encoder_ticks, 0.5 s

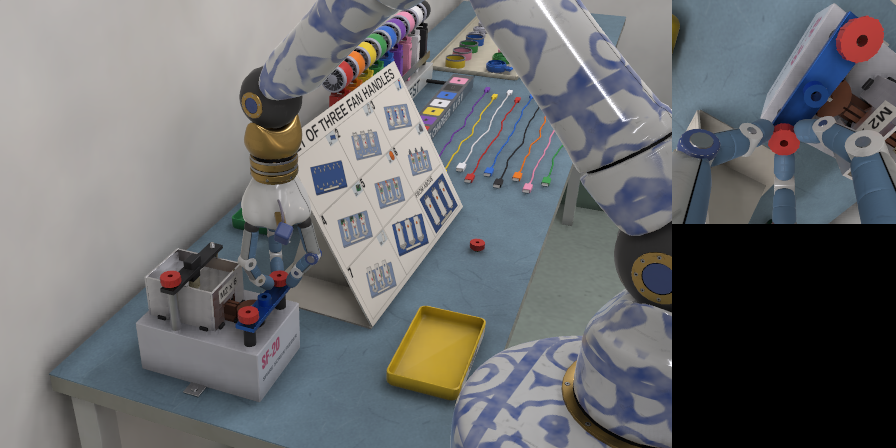R joints 6 38 3 98 -3 43 -16, 545 -36 130, 0 -1 -100, 97 25 0, 20, tips 0 -18 146, 15 9 146, -15 9 146. Torso joints 589. Base. Camera -33 666 714, 50 -72 -49, -82 -57 0
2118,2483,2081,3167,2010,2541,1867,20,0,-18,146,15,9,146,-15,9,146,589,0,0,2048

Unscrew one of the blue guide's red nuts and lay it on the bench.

2253,2500,2264,3166,1846,2559,1244,5,0,-4,139,-1,-1,137,1,-1,137,589,0,0,2048
